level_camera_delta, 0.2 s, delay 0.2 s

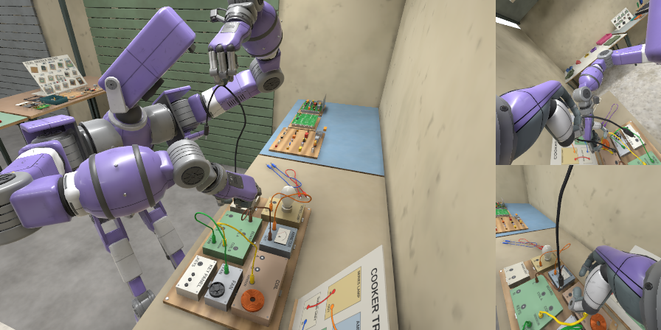R -24 432 552, -7 93 37, 98 -1 20, 14, tips 17 27 106, 17 67 108, 6 44 74, -10 40 66. L -53 166 627, 1 98 -18, 34 17 93, 0, tips 17 -40 108, 19 -52 109, 7 -45 63, -10 -43 56. Base. Camera 694, 0 50 86, 100 -1 0

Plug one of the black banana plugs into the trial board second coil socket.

R497500512500500500500t500500500i499500500m500500500r500500500 L495497501500502501501t501494497i501505497m500500501r500500500 B500500500
